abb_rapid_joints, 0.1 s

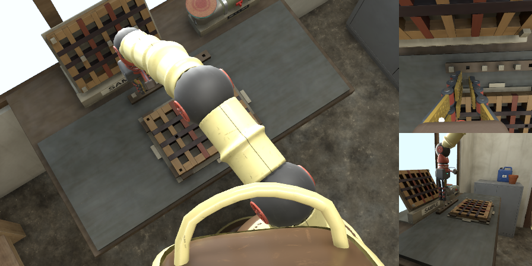R joints -29 44 30 63 0 42 4, 647 341 114, 0 0 -100, 42 -91 0, 13. Torso joints 410. Camera 73 235 1479, 28 -3 -96, -15 -99 -1
MoveAbsJ [-28.9,44.3,29.9,62.8,0.2,42.2,4.2], vmax, fine, tool0;
g_MoveTo 13.4;
Set_torso [409.7];

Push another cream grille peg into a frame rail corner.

MoveAbsJ [-31.6,37.2,33.9,70.6,0.0,37.9,7.1], vmax, fine, tool0;
g_MoveTo 0.0;
